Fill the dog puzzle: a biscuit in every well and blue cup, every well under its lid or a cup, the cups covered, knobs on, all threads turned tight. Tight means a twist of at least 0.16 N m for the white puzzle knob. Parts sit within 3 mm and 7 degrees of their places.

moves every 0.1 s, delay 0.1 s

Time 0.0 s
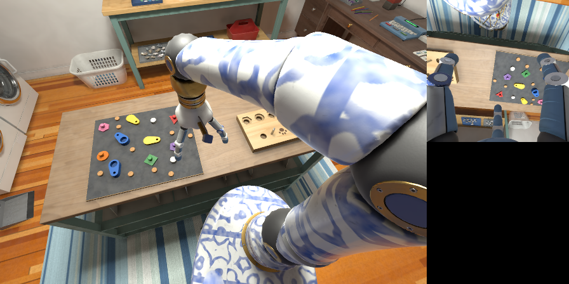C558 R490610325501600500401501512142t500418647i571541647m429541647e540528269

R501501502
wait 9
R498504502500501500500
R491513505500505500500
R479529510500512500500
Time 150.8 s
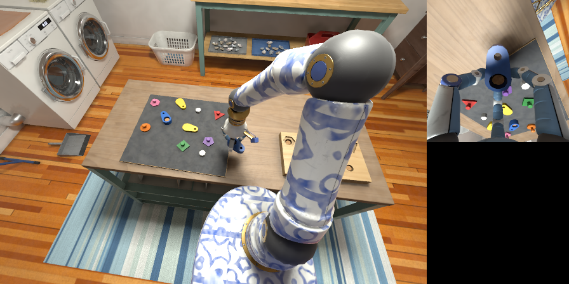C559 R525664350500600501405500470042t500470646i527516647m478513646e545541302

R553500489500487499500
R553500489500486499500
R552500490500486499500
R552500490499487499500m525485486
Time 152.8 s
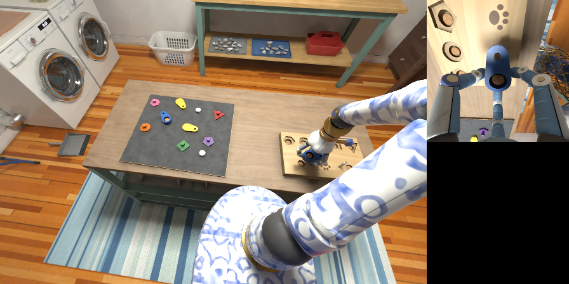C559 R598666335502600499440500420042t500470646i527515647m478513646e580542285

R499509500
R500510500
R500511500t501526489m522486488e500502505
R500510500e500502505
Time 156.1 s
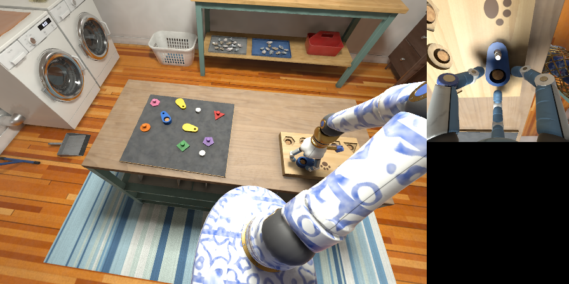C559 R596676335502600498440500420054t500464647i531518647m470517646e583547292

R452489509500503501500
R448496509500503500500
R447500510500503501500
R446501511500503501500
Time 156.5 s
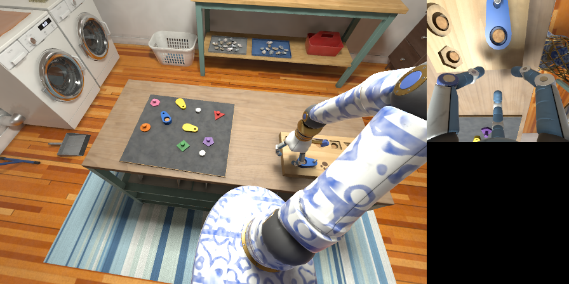C559 R578670338503600499437501423055t500464647i531518647m469518647e572542293

R446502510500503501500
R446504509500503501500
R447504510500503501500
R447504510500503501500
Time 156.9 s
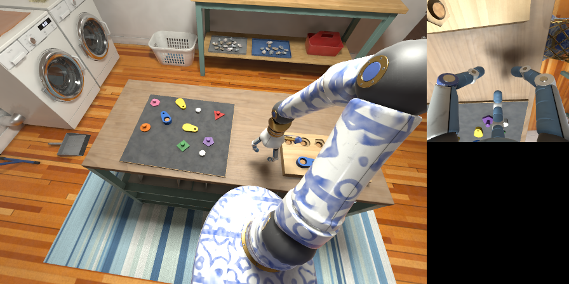C559 R551671343502600499433500426055t500464647i531518647m469518647e558541301

R446504510500503501500
R446505510501503501500
R446505510501503501500
R446505510500503501500
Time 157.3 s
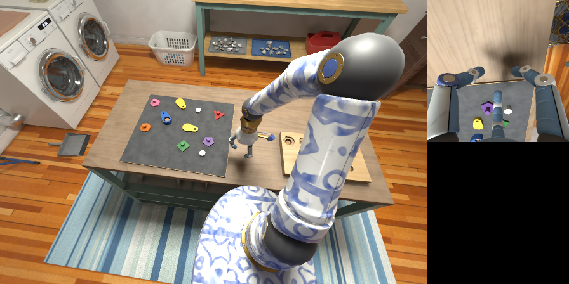C559 R531672347502600499430500429055t500464647i531518647m469518647e550543306

R447505510500503501500
R447505511501503501500
R447505510501504501500
R448505510501504501500e470511508
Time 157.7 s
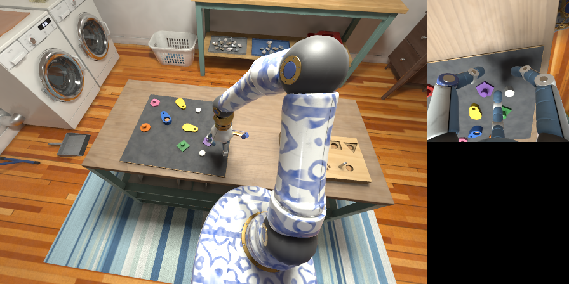C559 R508674352502600499426500432055t500464647i531518647m469518647e538548313

R447505510501503501500e470513508
R447505510500503501500e471515508
R448505510500503501500
R450505510501503501500
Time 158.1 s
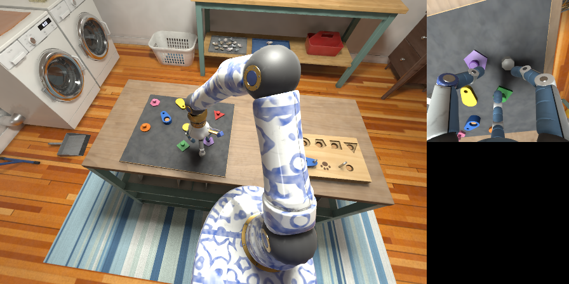C559 R484676356501600499423500437055t500464647i531518647m469518647e524555318

R457504508
R469503506501501501500
R484502503
R495502501
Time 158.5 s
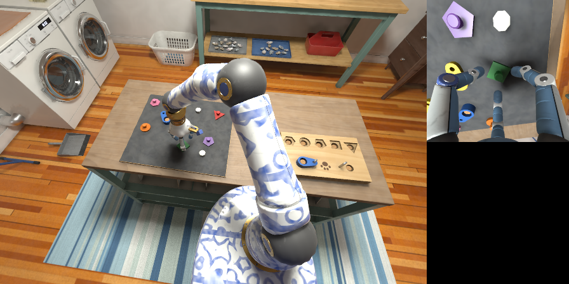C559 R465677360501600500421500439055t500464647i531518647m469518647e513563320

hold
hold
hold
hold
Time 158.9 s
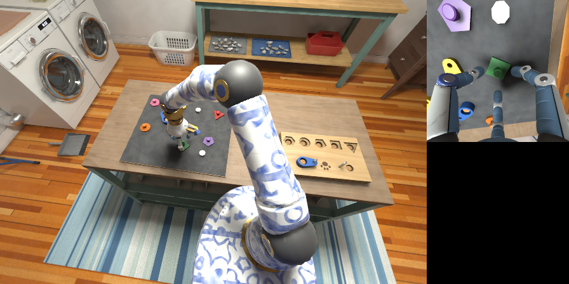C559 R465677360500600500421500439055t500464647i531518647m469518647e513563320

Rt500506500i494497500m506497500
Rt500511500i489494500m511494500
Rt500504500i498499499m503498499
Rt500508498i490494496m510494496
Rt500502500i497498500m503498500
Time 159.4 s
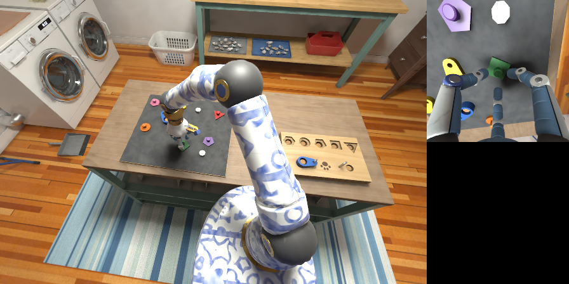C559 R465677360500600500421500439040t500472647i524514647m476514647e513563320

Rt500504499i495497499m505497499
Rt500512495i486492493m514492493
Rt500501500i499499500m501499500
Rt500506498i492495497m508495497
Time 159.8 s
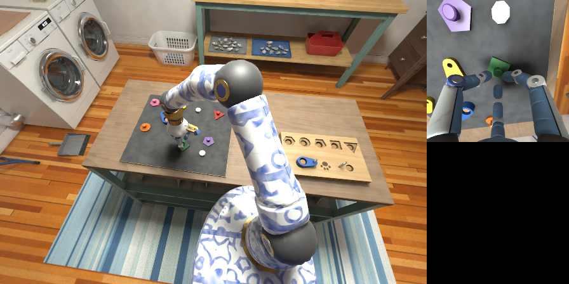C559 R465677360500600500421500439016t500482643i513508642m487508642e513563320

Rt500495503i507504504m493504504
R500503500
R500508501i507504503m493504503
R500512501
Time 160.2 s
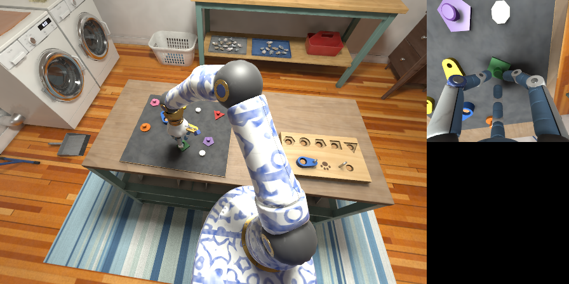C559 R465679360500600500421500439027t500478646i518511646m481511646e513564321

R500514500
R500513500
R500510500500501501500
R500506500
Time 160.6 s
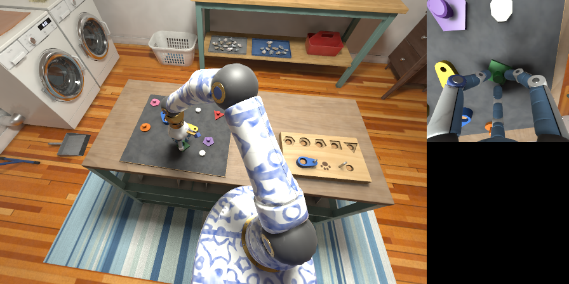C559 R465683360500600500421500439029t500477646i519511646m480511646e512566322

R501503500500500500500
hold
R500501500
hold
Rt500505500i496498500m504498500
hold
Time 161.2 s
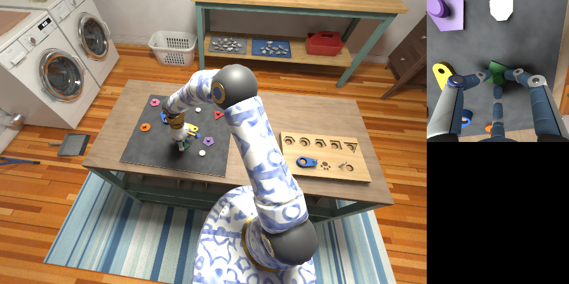C559 R465684360500600500420500440028t500478646i519511646m481511646e511567323

Rt500505500i496498500m504498500
Rt500505500i496498500m504498500
Rt500505500i496498500m504498500
Rt500499500i500499500m504498500
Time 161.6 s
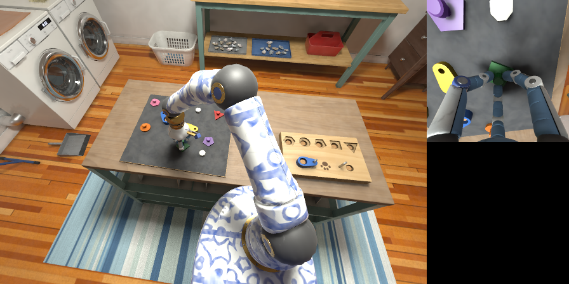C559 R465684360500600500420500440018t500484647i515509647m485509646e511567323

Rt500501499i499498499m501499499
Rt500505498i494496497m504497497
Rt500508497i491495496m506496496
hold
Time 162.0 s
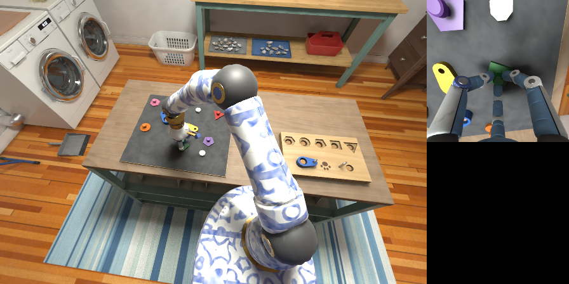C559 R465684360500600500420500440016t500484647i514509647m487508646e511567323

R501495500
R503486500
R513480500500502500500
R528480500500504500500
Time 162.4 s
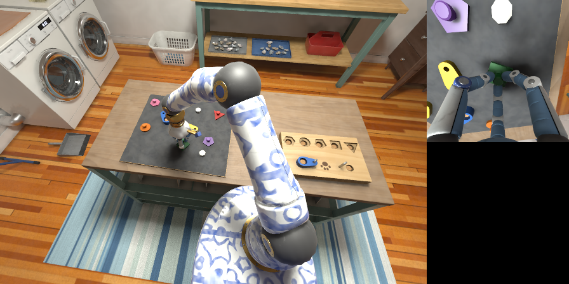C559 R466680360500600500420500440015t500485646i514509646m487508646e513565322

R542483500500506500500
R550489499500507500500t500507497i492495496m507496497
R553494499500507500500i491494495m508495496
R554496500499507499500t500508496i490494494m509495495
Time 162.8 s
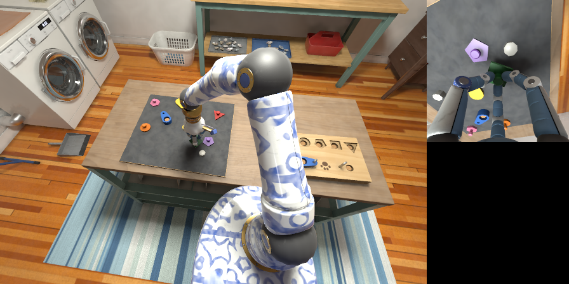C559 R485673360499600501415500448015t500485646i514509646m487508646e523555318

R554498500499508499500
R553499500499508500500t500506498i493496497m505497498
R554499500500507500500
R554499500500507499500
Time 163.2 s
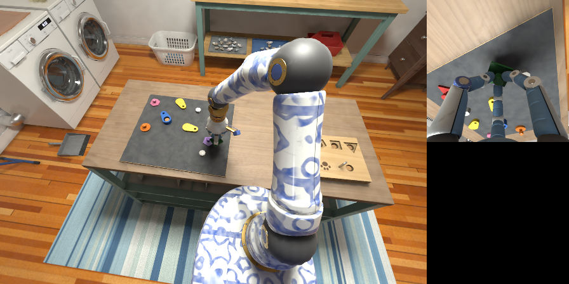C559 R511672360499600500409499459015t500485647i514509646m487508646e539549313

R553500500500508499500i493495496m506496497
R553500500500508499500
R554501500499507500500
R554500500499507500500
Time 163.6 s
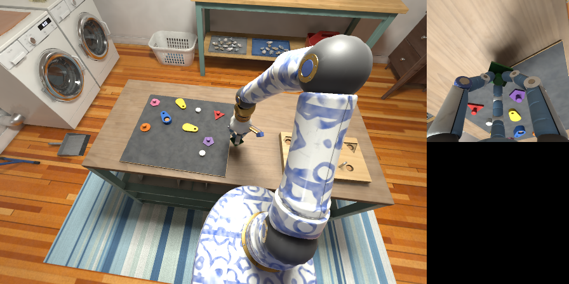C559 R531671360499600501405500468015t500485647i514509646m487508646e547547311

R554501500500508499500
R554501499500508499500
R554501499500507499500
R554501500500507500500
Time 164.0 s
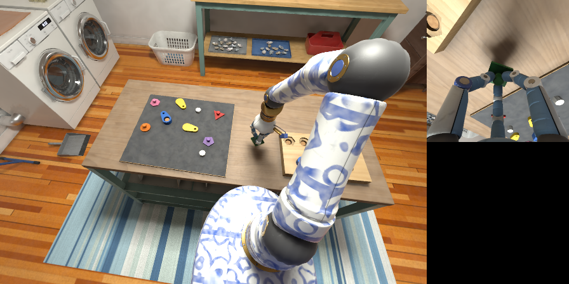C559 R555671360499600500402499479015t500485647i514509646m487508646e558546308

R553501500500507500500
R553501499500508499500
R554501499500508499500
R554501500500507499500
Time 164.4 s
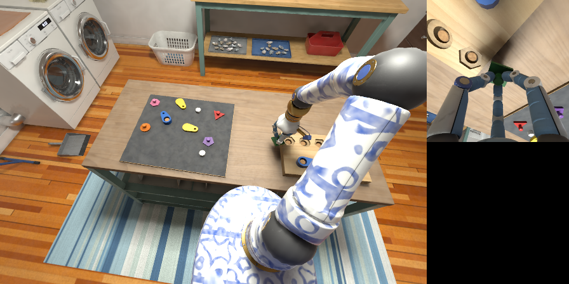C559 R578671359499600500400499490015t500485647i514509646m487508646e569548306

R554502500500507500500
R553501500501508500500
R554501499501508499500
R554501499500508499500e518511499
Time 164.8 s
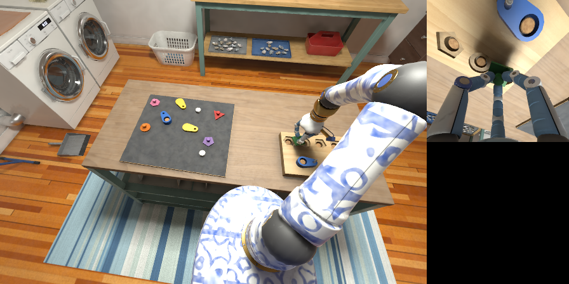C559 R602671359499600500400499502015t500485647i514509646m487508646e580553304

R553501499500507499500
R553502499500507499500t500507496i492494496m508495496
R554502499500508499500t500508496i491494496
R553502500501508500500t500507496i492495496
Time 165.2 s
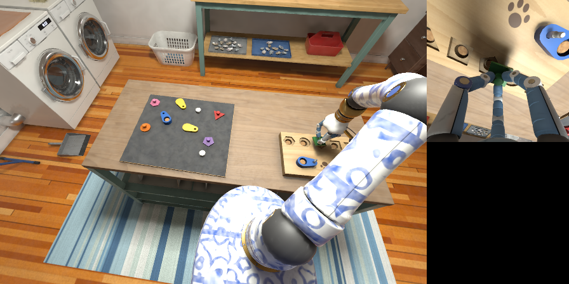C559 R625672359499600500401500513015t500485646i514509646m487508646e589559304

R547501500501507500500t500506497m506496497
R538501499500505499500t500507497m507495496
R524501499500503499500t500508496i490494495m508495495
R510501499m509494495
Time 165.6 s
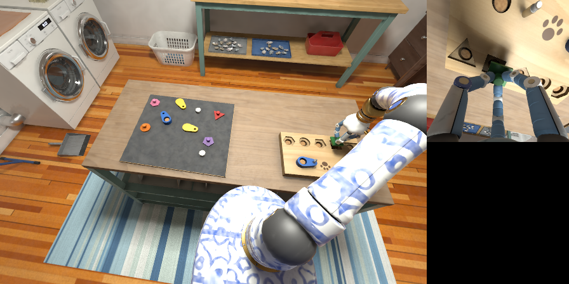C559 R644672359499600500402499522015t500485646i514509646m487508646e598569304

R502501500t500507497i491495496m507496497
Rt500506498i493495497m505496498
hold
R500505500500502499500m506496497
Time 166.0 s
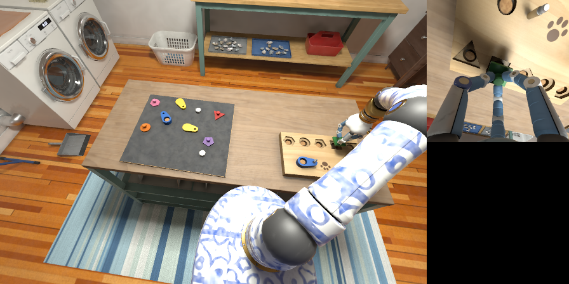C559 R645672359499600500403499523015t500485647i514509647m487508646e599571304

R500514499500504500500t500506497
R500517500500504501500
R500514500
R500509500
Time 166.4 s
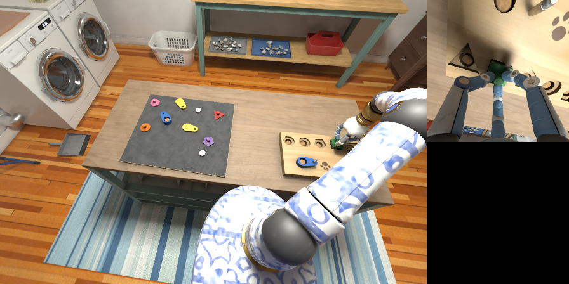C559 R645677358499600500404499527015t500485646i514509647m487508646e600573306

R500507500
R500507500
R500507500
R500505500
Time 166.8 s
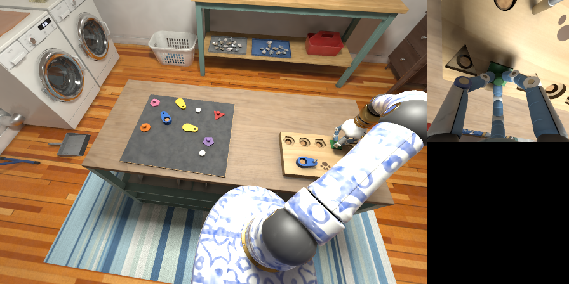C559 R645680358499600500404499527015t500485646i514509647m487508646e601575306

hold
Rt500507497i492495496m507496497
Ri491494495m508495496
Rt500508496i490494494m509494495
Rt500504498i495497498m504497498
R500502500t500500501i500500501m500500501
Rt500499500i501500500m499501500
Rt500498500i501501500m499501500
Rt500498499i502501499m498501499
Rt500497500i503501500m497501500
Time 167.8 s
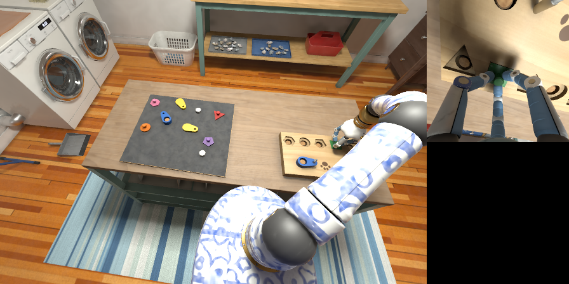C559 R645680358499600500404499527018t500484647i515510647m486509647e601575306

Rt500496500i504502500m496502500
Rt500496500i502501500
hold
hold
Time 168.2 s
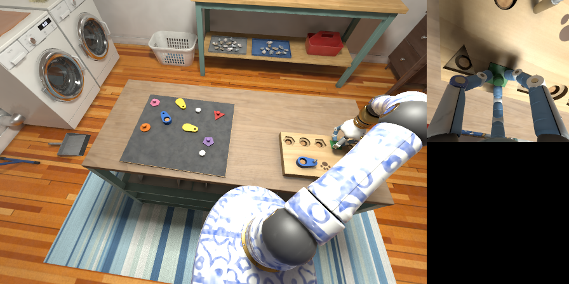C559 R645680358499600500404499527026t500479646i519511647m482510646e601575306

R500498500
R500493500
R500488500
R500485500
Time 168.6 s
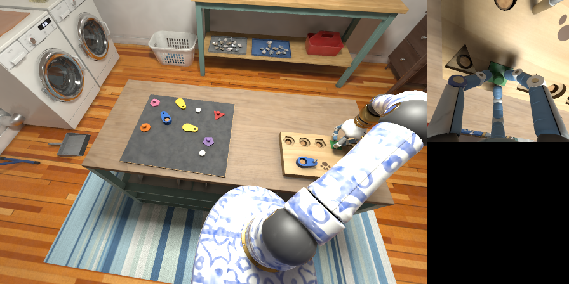C559 R645678358499600500404499527027t500478646i519511647m481511646e600573306

R500487500
R500493500
hold
hold
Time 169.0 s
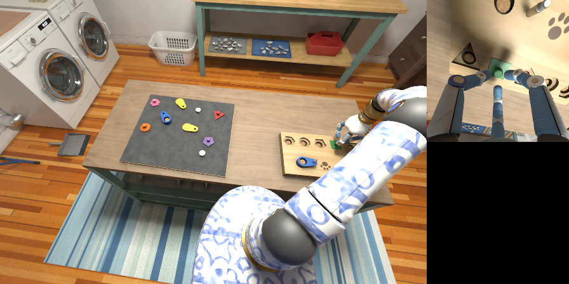C559 R645673359499600500404499527027t500478646i519511647m481511646e599571305

R493497502t500499500i501500500m499501500
R484493505
R471493510
R460497514
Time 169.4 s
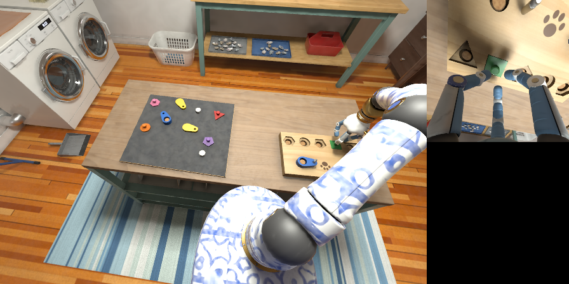C559 R642672360499600500404499527029t500477646i519511647m481511646e597569305

R454500516
R451502517
R451503518
R450503518
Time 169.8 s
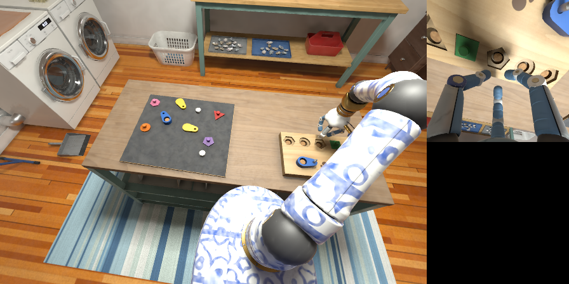C559 R623671366500600500404500527029t500477646i519511647m480512646e588563309

R450503517
R450503517
R450504518
R450504518
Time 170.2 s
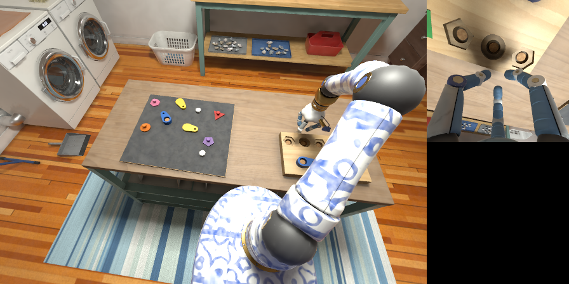C559 R601672374500600500404500527029t500477646i519511647m480512646e578560314

R450504517500499500500
R451503517
R451504518
R451504518
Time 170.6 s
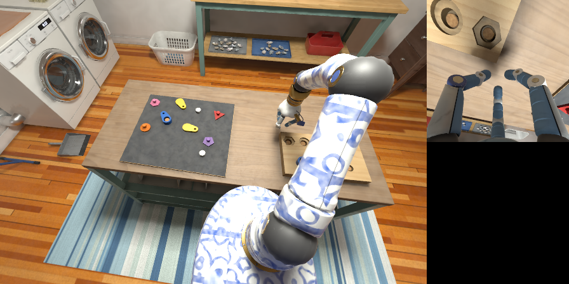C559 R580673382500600500404500526029t500477646i519511647m480512646e568560319

R450504518
R451504518
R450504518
R451504517
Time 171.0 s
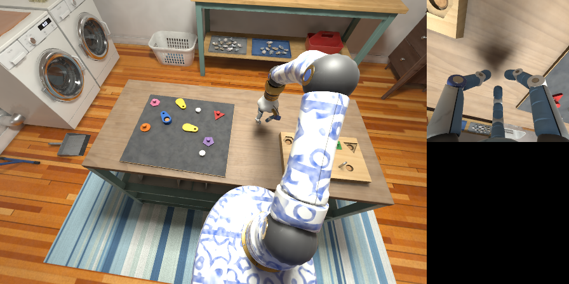C559 R555674391500600500404500527029t500477646i519511647m480512646e554564326

R451504517
R450504518
R451504518
R450504518
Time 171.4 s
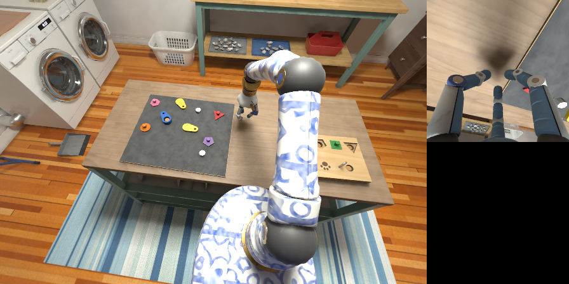C559 R534676398500600500404501526029t500477646i519511647m480512646e543571332

R451504517
R453504517
R461504514
R472504510
